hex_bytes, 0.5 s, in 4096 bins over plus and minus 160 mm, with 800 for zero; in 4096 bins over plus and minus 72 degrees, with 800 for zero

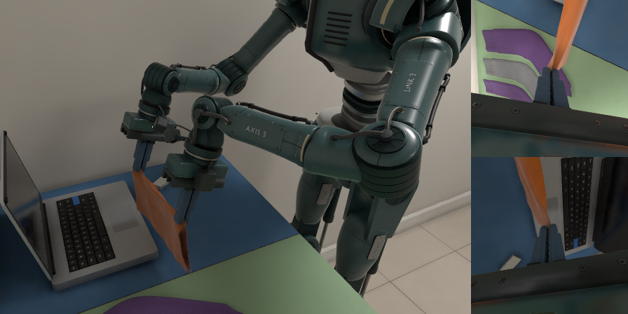R -223 473 789, -30 93 -19, -77 -36 -53, 2. L -102 473 602, -30 93 -20, 77 36 52, 2. Base. Camera 1426, 0 49 87, 100 0 0

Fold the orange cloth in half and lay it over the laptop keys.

3E6AF796F6827C5855FFFC174619B198282D863FFF800800800
